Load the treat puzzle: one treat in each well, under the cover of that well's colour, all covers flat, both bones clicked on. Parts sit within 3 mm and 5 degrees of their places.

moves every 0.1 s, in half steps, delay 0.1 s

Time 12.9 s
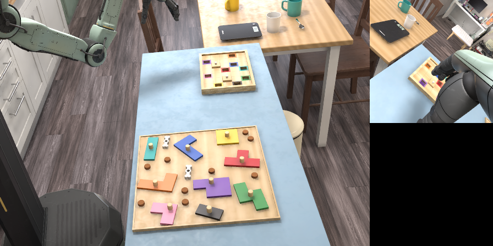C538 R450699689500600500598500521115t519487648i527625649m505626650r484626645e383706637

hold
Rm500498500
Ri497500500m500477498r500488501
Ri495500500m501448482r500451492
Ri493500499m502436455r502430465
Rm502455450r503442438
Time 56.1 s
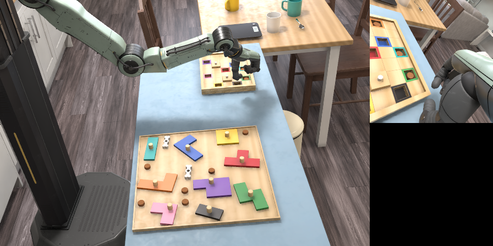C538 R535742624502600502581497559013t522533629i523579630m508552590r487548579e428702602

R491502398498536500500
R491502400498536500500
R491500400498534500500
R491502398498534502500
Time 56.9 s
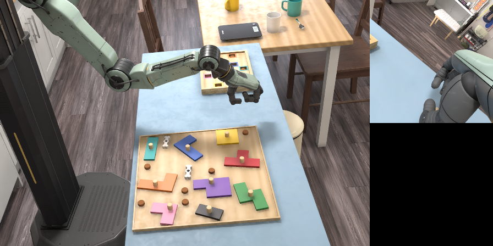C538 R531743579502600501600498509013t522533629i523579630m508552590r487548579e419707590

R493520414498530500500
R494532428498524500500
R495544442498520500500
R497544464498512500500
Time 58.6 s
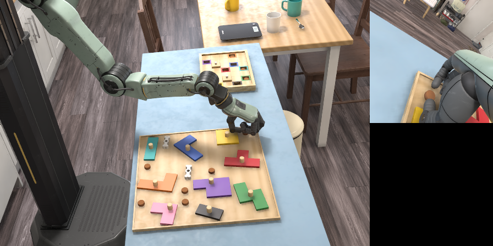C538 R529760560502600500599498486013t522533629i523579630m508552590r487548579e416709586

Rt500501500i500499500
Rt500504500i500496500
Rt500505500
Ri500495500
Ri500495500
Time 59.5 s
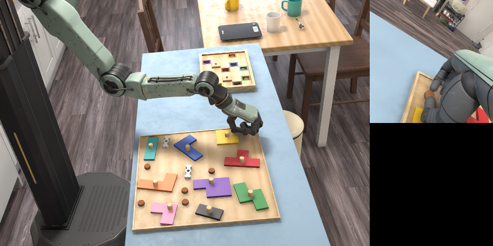C538 R529760560502600500599498486005t522538629i524571631m508552590r487548579e416709586

Rt500502499i500498499m500500497r500500497
Rt500502499m500500497
Rm500500498r500501498
Rm500500498r500501499
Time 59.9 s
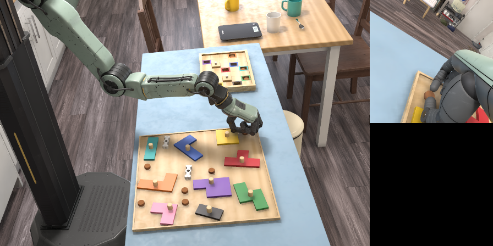C538 R529760560502600500599498486005t522538629i524571631m508552586r487549577e416709586

Rr500500499
hold
R500486500
R500466502
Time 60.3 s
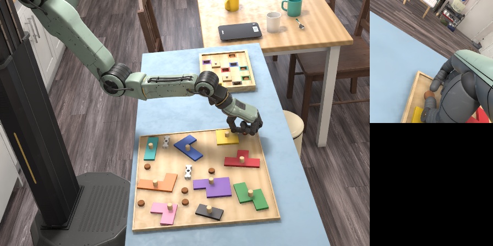C538 R529759560502600500599498486004t522538628i524570631m508552585r487549576e416709586

R501444512
R501432530500498500500
R501440554500496500500
R501456578500494502500
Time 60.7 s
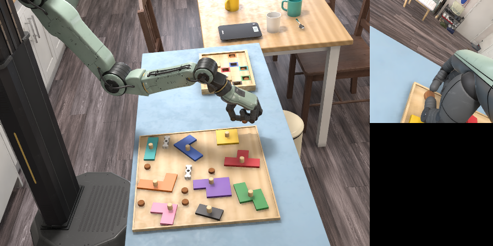C538 R529745567503600499599497488004t522538628i524570631m508552585r487549576e416709588

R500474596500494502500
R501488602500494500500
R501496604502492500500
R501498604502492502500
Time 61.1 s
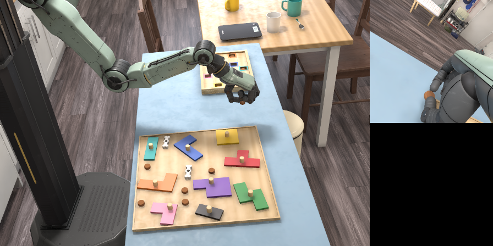C538 R529742589503600500600497493004t522538628i524570631m508552585r487549576e416710597

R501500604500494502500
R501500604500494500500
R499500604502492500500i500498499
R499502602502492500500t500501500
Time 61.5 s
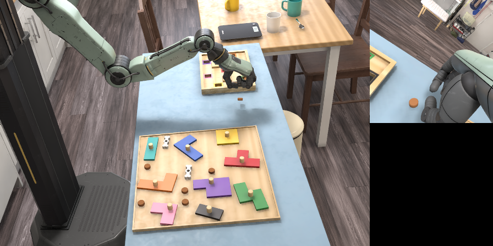C538 R529742613502600500600498498003t522539628i524569630m508552585r487549576e416710605

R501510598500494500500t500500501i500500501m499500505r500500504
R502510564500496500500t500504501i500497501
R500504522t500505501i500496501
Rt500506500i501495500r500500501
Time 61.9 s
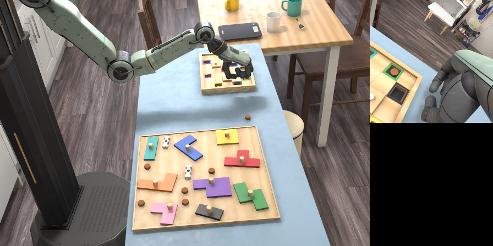C538 R529743627502600499600498501000t522542629i525567631m508552589r487549579e416710611

Rt500505500i501496500
R500500496500500500500t500499500i499504500
R502500482500502500500t500494500i499509500
R504500459500504500500t500490500i498512499
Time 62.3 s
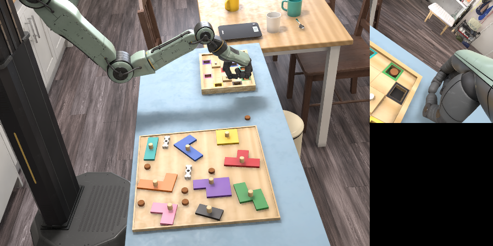C538 R529743625502600500600498500000t522543629i524569631m508552590r487549580e416710610

R508500429500506500500t500490500i499511499
R510500407500510500500
R511502401500510500500
R511506401500510500500
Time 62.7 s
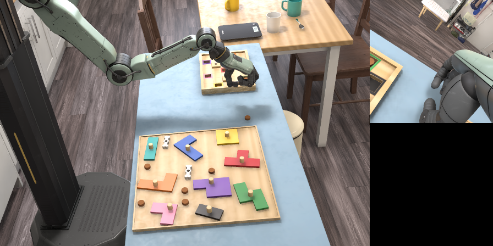C538 R531744607502600500600498494013t522534629i523579630m507552590r487549580e417709603

R510514405500510500500
R509526415500508500500
R506542431500506498500
R504552451500506498500
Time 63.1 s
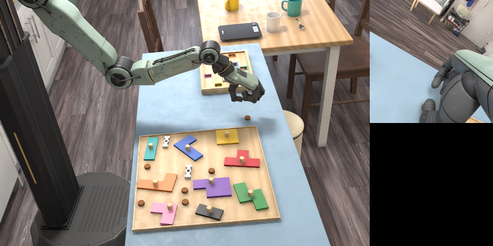C538 R534749588502600501599498488014t522533629i523580630m507552590r487549580e418709596

R502550474
R499536492
R498520498
hold
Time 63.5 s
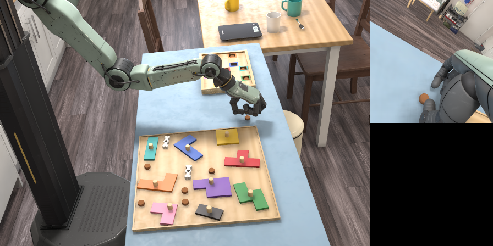C538 R534758584502600500599498487014t522533629i523580630m507552590r487549580e417709595

hold
hold
R500508504498500500500
R500516504
R500520502
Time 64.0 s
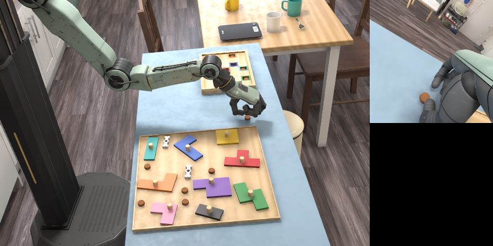C538 R534759585502600499599498486014t522533629i523580630m507552590r487549580e417709596

R500516500
R500508500
hold
hold
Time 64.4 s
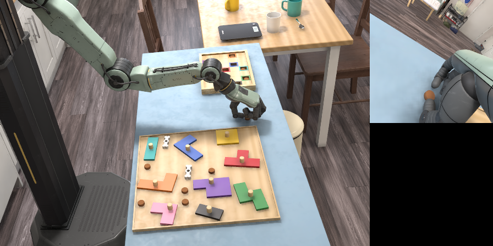C538 R534762585502600499599498486014t522533629i523580630m507552590r487549580e417709596

Rt500502500i500499501
Rt500505500i500495501
Ri500495500
Ri500494500
Ri501494500
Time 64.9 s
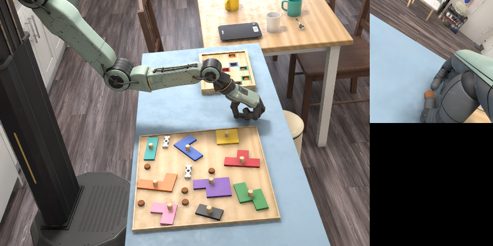C538 R534762585502600499599498486006t522538629i524575631m507552590r487549580e417709596

Rt500501500i501495500
Rt500502500i501494500
Rt500499499i500499499m500500499r500500499
Rm500500497r500500498
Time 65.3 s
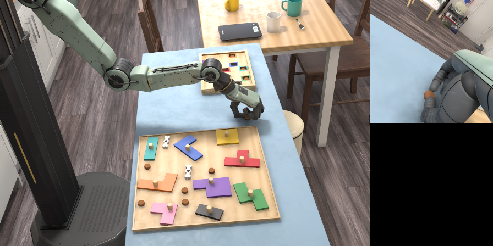C538 R534762585502600499599498486005t522538629i524570632m508552589r487549579e417709596

Rr500500497
Rt500502499i500497499m500500497r500500497
hold
hold
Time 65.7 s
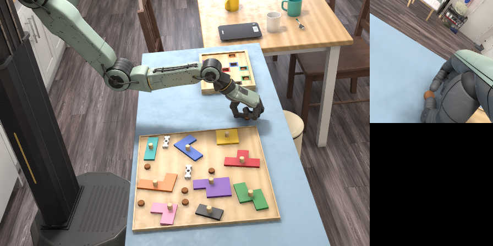C538 R534762585502600499599498486005t522537629i524570631m508552586r487549576e417709596

Rm500500499
R500498500
R500482500
R500460502
R499438514500498500500
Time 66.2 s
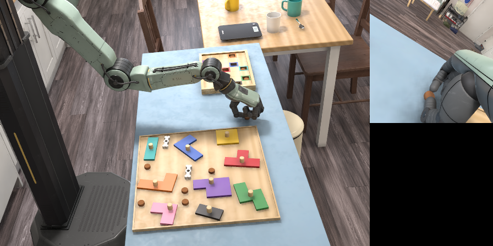C538 R534759585502600499599498486004t522537628i524569631m508552585r487549576e417709596

R497428530
R495436555500496502500
R495452579500492502500
R494470595500490500500
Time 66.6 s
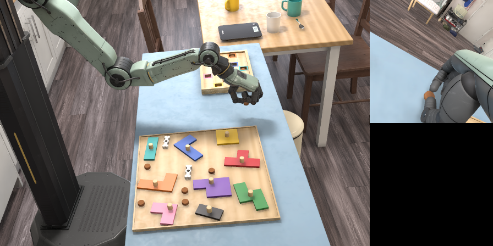C538 R533745594502600499599498489004t522537628i524569631m508552585r487549576e418709600

R493486601500490500500
R491496605500490502500
R491500605500490502500
R493508599502490500500
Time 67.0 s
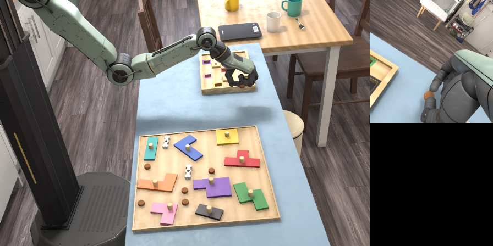C538 R531742619502600499600498498004t522538628i524569631m508552585r487549576e417709608

R494520591502492500500
R493534577502494500500
R495544561502494500500
R497544536
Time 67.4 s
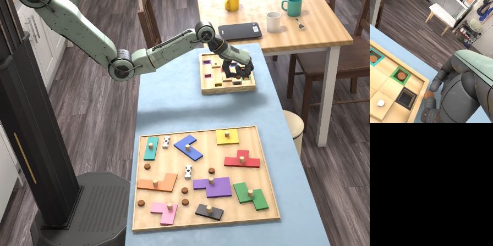C538 R529748636502600500600498502004t522538628i524569631m508552585r487549576e416710614

R497536516500498500500
R498520504
R500506500
hold
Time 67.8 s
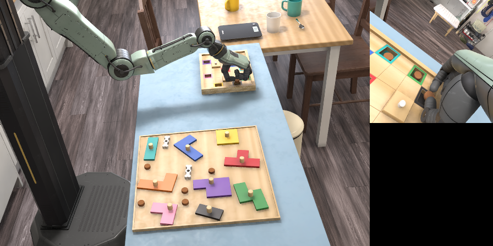C538 R529754639502600500600498504004t522538628i524569631m508552585r487549576e415710615

hold
R500508498
R500516498
R500516500
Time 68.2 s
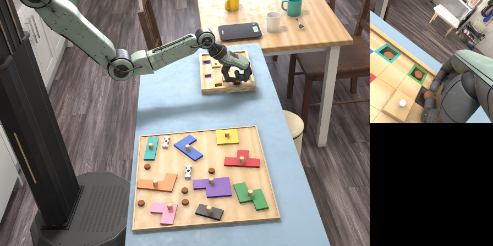C538 R529756639502600500600498504004t522538628i524569631m508552585r487549576e415710615

R500512500502500498500
R500508500
hold
hold
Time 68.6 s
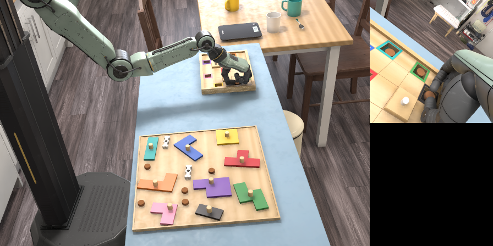C538 R529758639503600501600497504004t522538628i524569631m508552585r487549576e414711615

hold
Rt500501500i500499500
Rt499500500i500499500
Rt500499500i500501500
hold
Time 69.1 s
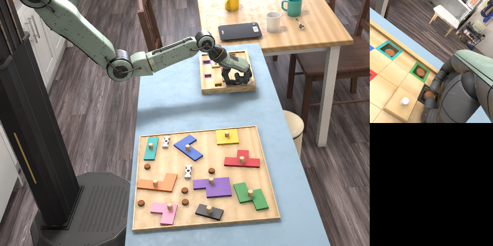C538 R529757639503600501600497504004t521537629i524569631m508552585r487549576e414711615

Rt501498500i500503500m500500501
Rt501495500i499508500m500500502r500500502
Rt501494501i499509500m500500503r500500503
Rt500497500m500500503r500500503
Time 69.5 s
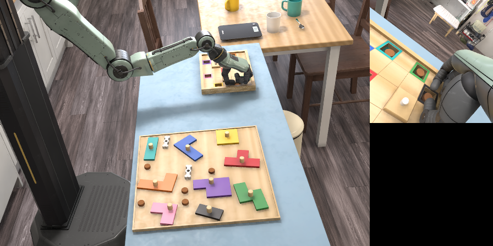C538 R529757639503600501600497504013t522532629i524577631m508552587r487549577e414711615

Rt500501500r500500502
Rm500500502
hold
hold
R498480498
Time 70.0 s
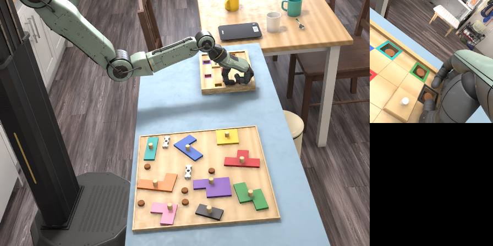C538 R529757639503600501600497504014t522533629i523579631m508552590r487549579e414711615

R497460494
R490446475500506502500
R480444450500512502500
R471456426500516500500
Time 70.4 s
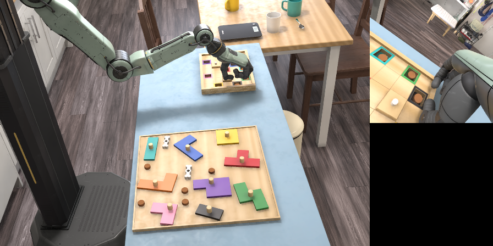C538 R526745631503600501600497498014t522533629i523579631m508552590r487549579e413711613

R466474411500520500500
R464488405498522502500
R461496401498522502500
R461500399500522502500
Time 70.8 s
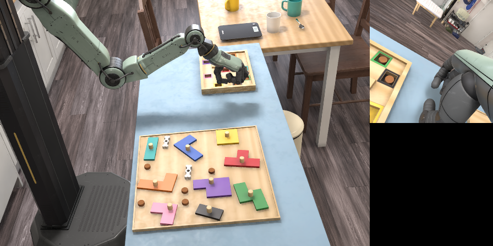C538 R519743612503600500599497484014t522533629i523579631m508552590r487549579e406716607

R461502397500522502500
R461500399498522502500
R461502399498524502500
R461502399498524500500
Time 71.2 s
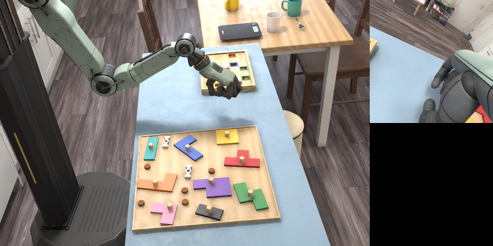C538 R511743590502600500594498467014t522533629i523579631m508552590r487549579e400719601

R461500399498522500500
R459500399498522502500
R461500399498522502500
R461500401498522500500
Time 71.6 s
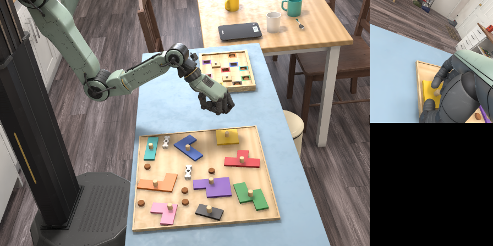C538 R502743567502600499587498451014t522533629i523579631m508552590r487549579e395720595

R461502399500524500500
R461502399500524502500
R461500401498522502500
R463500401498522500500
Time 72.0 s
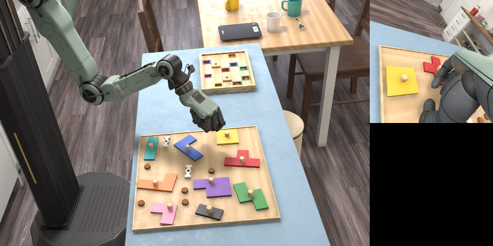C538 R493743544502600500577498436014t522533629i523579631m508552590r487549579e393720590

R463500401498522500500
R461500399498522500500
R461498401498524500500
R461500401498524500500
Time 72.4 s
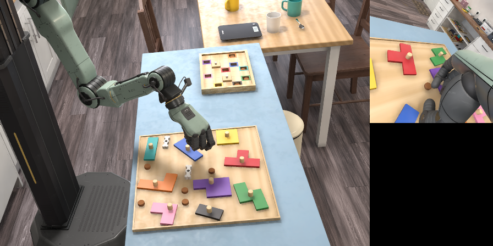C538 R485743522502600499565498424014t522533629i523579631m508552590r487549579e393719584

R463504403498522502500
R464510407498520502500
R466518415498520500500
R472534428498516500500
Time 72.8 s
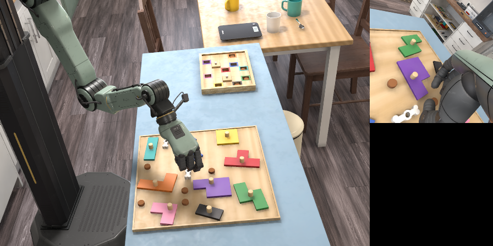C538 R477746501501600499552499414014t522533629i523579631m508552590r487549579e394717576

R479544444498512500500
R487546467498508500500
R495538488
R500522500
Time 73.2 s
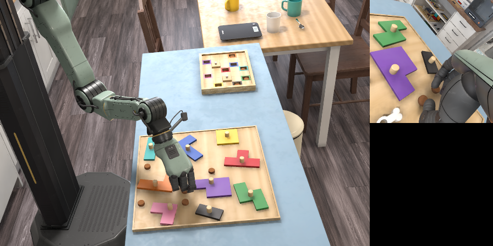C538 R474755492501600499546499411014t522533629i523579631m508552590r487549579e393716574

hold
hold
R500500500
R500502500
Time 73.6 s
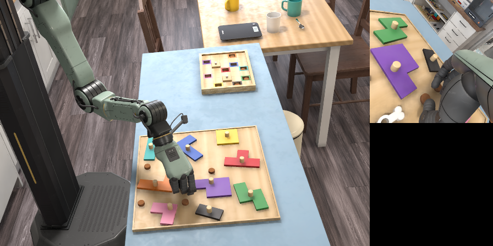C538 R474756492501600498546498411014t522533629i523579631m508552590r487549579e393717574

R500508502500502500500
R498516502
R498518500
R500516500
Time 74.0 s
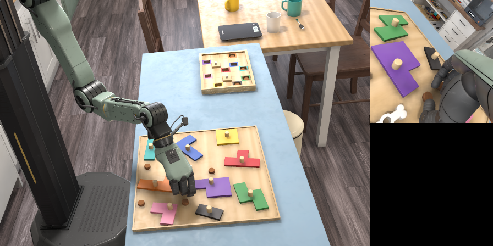C538 R474759492501600498546498411014t522533629i523579631m508552590r487549579e393717575

R500510500
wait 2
Rt500501500i500498500
Rt500505500i500495500
Ri500495500
